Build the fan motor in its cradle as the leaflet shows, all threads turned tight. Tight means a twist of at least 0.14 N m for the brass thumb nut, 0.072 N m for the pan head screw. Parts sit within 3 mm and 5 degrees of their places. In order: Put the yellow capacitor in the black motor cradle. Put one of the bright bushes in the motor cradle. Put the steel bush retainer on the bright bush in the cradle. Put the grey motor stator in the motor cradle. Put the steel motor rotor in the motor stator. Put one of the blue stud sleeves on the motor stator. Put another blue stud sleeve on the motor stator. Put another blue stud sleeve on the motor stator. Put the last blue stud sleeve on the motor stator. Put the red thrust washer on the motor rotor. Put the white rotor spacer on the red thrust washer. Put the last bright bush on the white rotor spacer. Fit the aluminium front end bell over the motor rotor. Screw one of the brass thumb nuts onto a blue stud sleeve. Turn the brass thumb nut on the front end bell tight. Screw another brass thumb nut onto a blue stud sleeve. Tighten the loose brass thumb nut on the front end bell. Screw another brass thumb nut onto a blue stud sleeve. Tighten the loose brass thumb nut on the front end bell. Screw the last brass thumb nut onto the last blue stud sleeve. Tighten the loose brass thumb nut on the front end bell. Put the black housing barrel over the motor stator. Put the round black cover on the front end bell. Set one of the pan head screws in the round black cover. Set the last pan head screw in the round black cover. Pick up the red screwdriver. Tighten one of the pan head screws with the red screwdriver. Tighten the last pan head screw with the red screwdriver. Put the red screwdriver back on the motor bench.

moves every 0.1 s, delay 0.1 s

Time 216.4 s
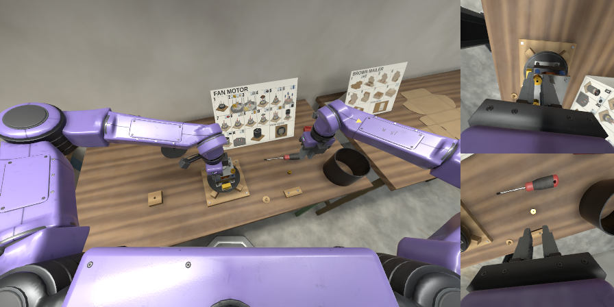C558 R573635335500600500600500509023e625565271 L486636315501600499493501600017e405559303 E500557

L500499500501581499500
L500499500501582499500
L500499501501582499500
L500499501501582499500
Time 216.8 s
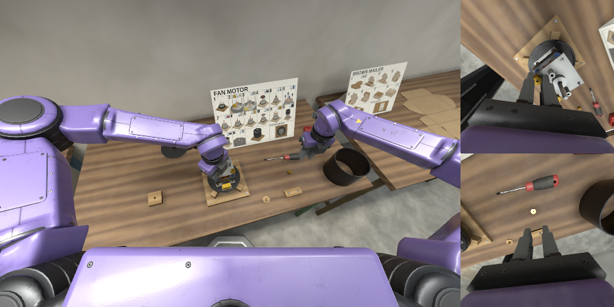C558 R573635335500600500600500509023e625565271 L486636315500600499568500573017e407554303 E500557

L500499501501583499500
L500499501501583499500
L500499501501583499500
L500499501501582499500
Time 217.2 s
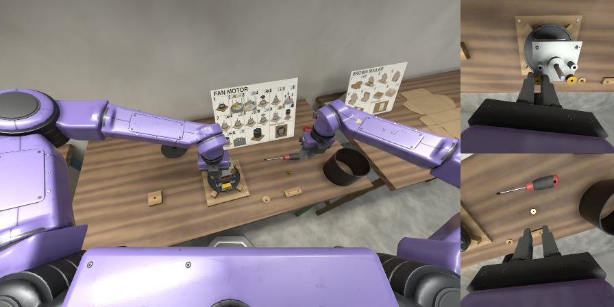C558 R573635335500600500600500509023e625565271 L486636315500600499600500496017e408551303 E500557

L501499501501582499500
L501499501501582499500
L501499501501583499500
L501499501501583499500
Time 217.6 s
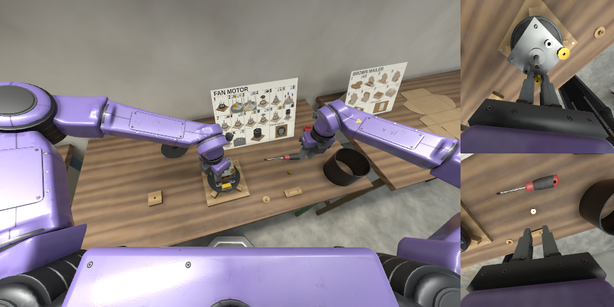C558 R573635335500600500600500509023e625565271 L485636315500600499562499421017e410548302 E500557

L501499501501583499500
L501499500501583499500
L501499500501582499500
L501499500500582499500
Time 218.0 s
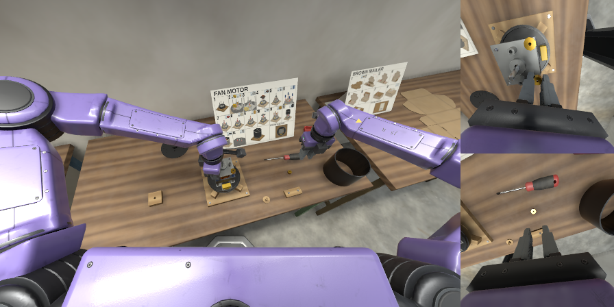C558 R573635335500600500600500509023e625565271 L485637315500600499480500402017e411545302 E500557

L501499500500582499500
L501499500500583499500
L501499500501583499500
L501499500501583499500
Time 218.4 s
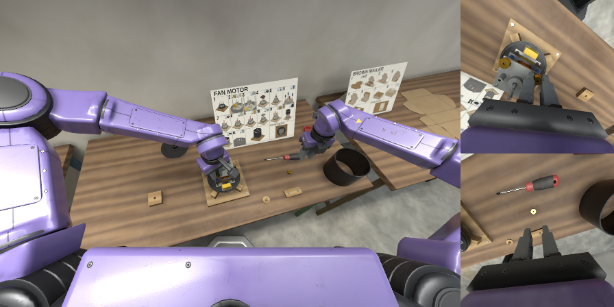C558 R573635335500600500600500509023e625565271 L485637315500600499412500452017e412543301 E500557

L501499500501583499500
L501499500501579500500
L500499500501558500500
L500499500500535500500
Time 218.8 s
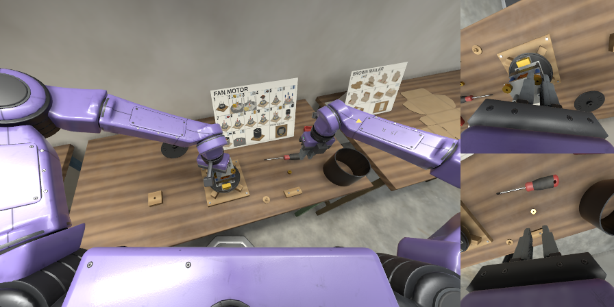C558 R573635335500600500600500509023e625565271 L486637315500600499407501536017e413542301 E500557

hold
hold
hold
hold
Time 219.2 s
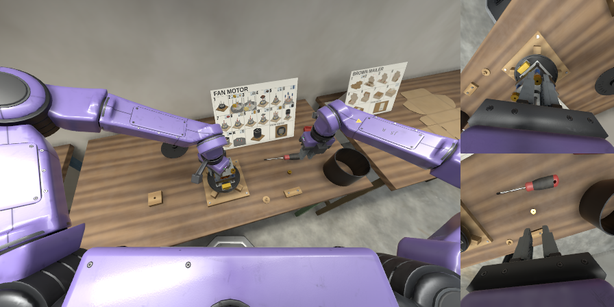C558 R573635335500600500600500509023e625565271 L486637315500600499421501562017e413541301 E500557

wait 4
L500498500
hold
hold
L500498500500500500510
L500498500500500500506
hold
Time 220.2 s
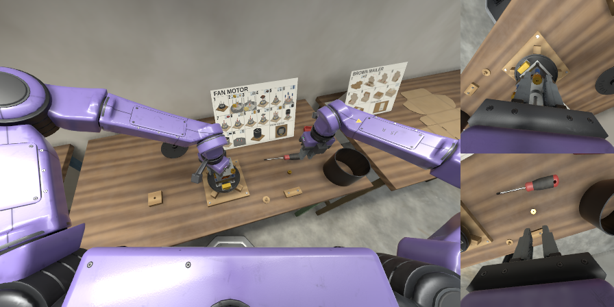C558 R573635335500600500600500509023e625565271 L486636315500600499422501562026e413541301 E500557

hold
L500495500500489500500
L500486500500471500500
L500482500500451500500
L500485499500436500500
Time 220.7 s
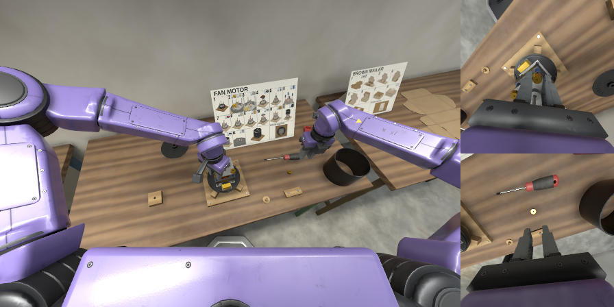C558 R573635335500600500600500509023e625565271 L486635315500600499416501555023e413540300 E500557

L499492499500428500500
L500497500500424500500
L500499500499423500500
L500500500499422500500
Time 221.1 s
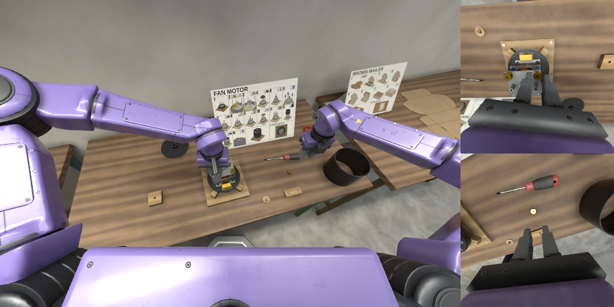C558 R573635335500600500600500509023e625565271 L486631315501600500401501488023e411540300 E500557

L500500500499422500500
L500500500500422501500
L500500500500422501500
L500500500500422501500
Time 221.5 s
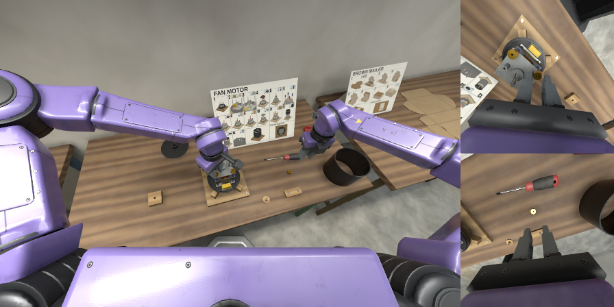C558 R573635335500600500600500509023e625565271 L486631315501600499441500419023e410541300 E500557

L500500500500422500500
L500500500500422500500
L500500500500422500500
L499500500499422500500
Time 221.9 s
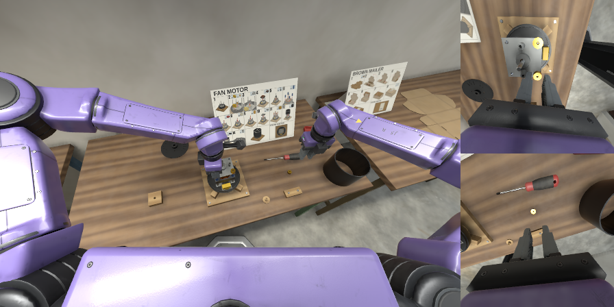C558 R573635335500600500600500509023e625565271 L486631315500600500519500402023e410543300 E500557

L500500500499422500500
L500500500500422500500
L500500500500422501500
L500500499500422501500
